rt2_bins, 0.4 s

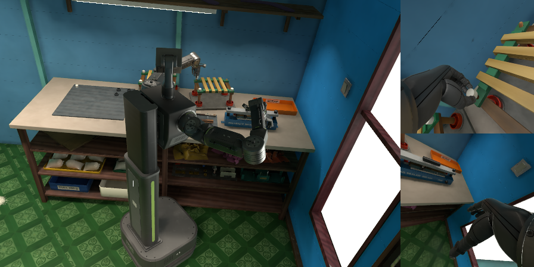R 451 -301 276, 0 0 -100, 100 0 0, 81, tips 13 -10 103, 18 89 104, 3 90 105, -11 90 102, -24 88 86. L 664 511 180, 1 0 -100, -77 -64 0, 15, tips 12 -25 104, 18 -53 106, 4 -52 105, -10 -46 102, -24 -47 92. Base. Camera -687 -1076 1184, 54 60 -59, 78 -62 8

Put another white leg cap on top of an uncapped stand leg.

0 128 128 128 128 128 128 0 128 128 128 128 128 128 128 128 128 128 128 128 128 128 128 127 128 119 128 128 126 254 128 128 128 128 128 128 128 128 128 128 128 128 128 128 128 128 128 128
